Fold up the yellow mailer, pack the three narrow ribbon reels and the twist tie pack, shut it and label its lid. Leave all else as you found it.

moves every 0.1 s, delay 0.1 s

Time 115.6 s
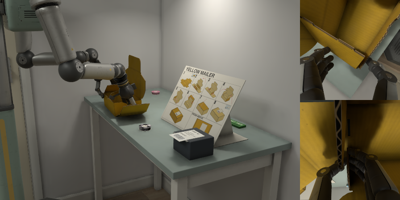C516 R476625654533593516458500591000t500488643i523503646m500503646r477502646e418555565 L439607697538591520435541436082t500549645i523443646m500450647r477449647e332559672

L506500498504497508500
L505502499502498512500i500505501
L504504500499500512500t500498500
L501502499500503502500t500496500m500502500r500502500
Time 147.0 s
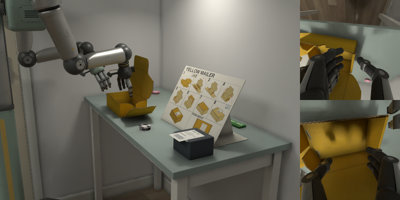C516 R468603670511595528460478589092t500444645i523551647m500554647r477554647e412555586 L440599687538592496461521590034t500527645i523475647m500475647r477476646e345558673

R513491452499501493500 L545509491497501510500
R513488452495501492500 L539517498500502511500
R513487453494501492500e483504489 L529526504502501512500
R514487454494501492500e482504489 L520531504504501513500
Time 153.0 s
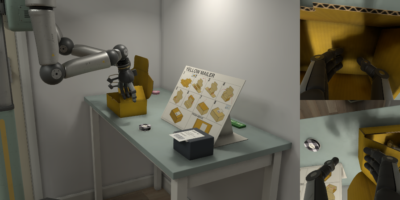C516 R474603635519598509459499591055t500468644i523539646m500541647r477541647e398559572 L464624685503600501459500591034t500527645i523475647m500475647r477474647e380544690

R499505505499500502500i500511501m500507500r500507500 Lr500502500
R499503503i500515500r500508500
Ri500515500m500506500 Lt500497499i500498501
Rt500496500i500517500m500507500 Lm500499501
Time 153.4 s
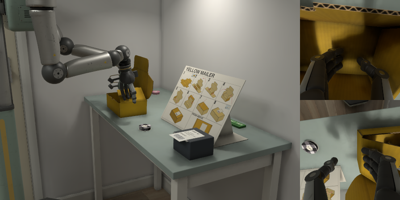C516 R474604637516598508459499591067t500456645i523537646m500541646r477545647e398559574 L464624685502600501459500591034t500527645i523475647m500475647r477474647e380544690

Ri500518500m500507500
R498502503i500519500m500508500
R498505504499500500500i500521499 Lt500499500i500496501m500498501
R498509505499500501500i500522499m500508500
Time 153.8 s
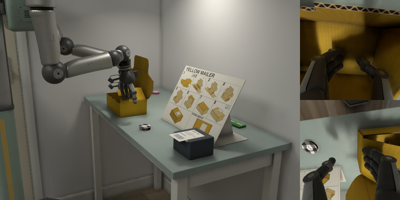C516 R474604636516598508459499591072t500453645i523539646m500543646r477546647e399559574 L464624685503600500459501591031t500525644i523477646m500476646r477476646e380544690

R498513504499501502500i500523499m500508500 Lt500500501
R498514504498501502500t500501500i500522500m500504500r500499500 Li500495501m500497501
R496508507i500519500m500497500
R495500510t500502500i500504500m500498500 Lt500502500
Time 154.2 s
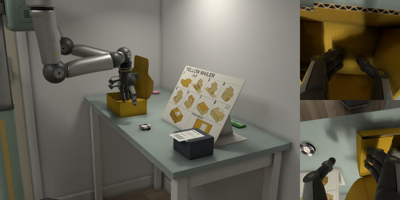C516 R473608638512599506459499591080t500453645i523559646m500550646r477546647e400558576 L464624685503600500459501591031t500524644i523476646m500475646r477475647e380544690

R493497514i500488501m500495500r500498500
R492499515t500503500i500486501m500495500r500497500 Lt500503501
R493503514499500500500t500501500i500486501r500497500 Lt500503501
R495507511499500501500i500489500m500495500r500496500 Lt500504501i500495502
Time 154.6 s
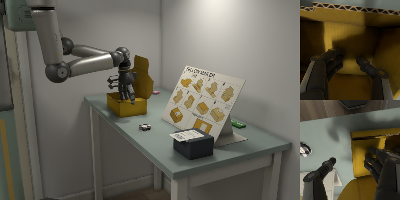C516 R471607643512599506459500591073t500455645i523552646m500545646r477544647e401558576 L464624685503600500459501591031t500525644i523476646m500475646r477475646e380544690

R497511509499500503500i500494500
R498513507498500504500t500501500i500495500m500496500r500496500
R499514504t500504500i500495500m500496500r500496500 Lt500505502
R499515501t500505500
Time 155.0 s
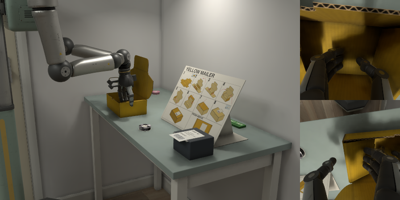C516 R469612647508600504459500591067t500455645i523541646m500540646r477540647e404558580 L464624685503600500459501591032t500525644i523476646m500475646r477475646e380544690

R500510499t500505500 Li500494502
Rt500505500m500498500r500497500 Lt500506502
R500501500m500498500r500498500
Rt500501500m500500501r500501500 Lm500497502
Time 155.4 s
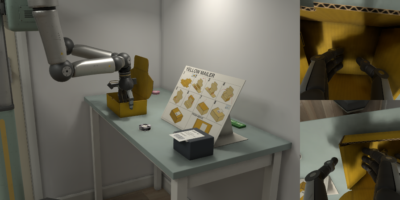C516 R469615647508600504459500591059t500460645i523538646m500538646r477537647e404558579 L464624685502600500459501591032t500525645i523476646m500475646r477475647e380544690

Ri500499501r500501500 Lt500507502r500500501
Rt500502500i500500501m500498500r500498500
R500502502503500498500t500503500i500498501m500498500r500498500 Lm500496501
R501505504506500497500t500506500i500497500m500497500r500497500 Lt500507501i500494501
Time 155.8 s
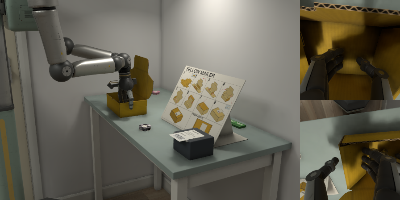C516 R469616647508600504459500591057t500462645i523538647m500537647r477536647e404558578 L464624685502600500459501591032t500526645i523475647m500476647r477475647e380544690

R500505504508500496500t500506500i500496500m500497500r500497500
R499504503508500495500i500496500m500497500r500496500
R498505502507501495500t500505499i500495499m500496499r500496499 Lt500507501
R498506502507501496500t500505499m500496499r500496499
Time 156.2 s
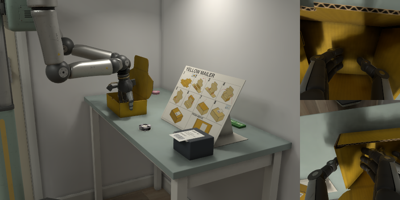C516 R469618649515598515459492591049t500467645i523535647m500534647r477533647e401558573 L464624685503600500459501591035t500527645i523474647m500475647r477475647e380544690

R499508499508501496500i500496500m500496500r500497500
R500511497508500496500t500505499m500497500r500497500 Lt500504501r500499500
R500510497506500496500t500506499i500496500m500497500r500497500 Li500497501
R501508497504501497500i500496500m500497500r500497500 Lt500503501
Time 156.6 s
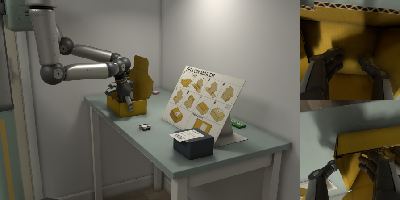C516 R469620649520595525460485590043t500469644i523533646m500530646r477530646e398559569 L464624685503600500459501591036t500529645i523473647m500475647r477476647e380544690

R501506497503501498500t500505500i500495500m500497500r500497500 Lt500502501i500498501m500499501
R501505498501500499500t500506500i500494500m500496500r500496500 Lt500496499i500502499m500502499r500502499
R500504499t500506499i500494499m500495499r500496499 Lt500491498i500505499m500505499r500504499
R500504501t500507499i500493499m500494499r500495499 Lt500490497i500506499m500506499r500505499
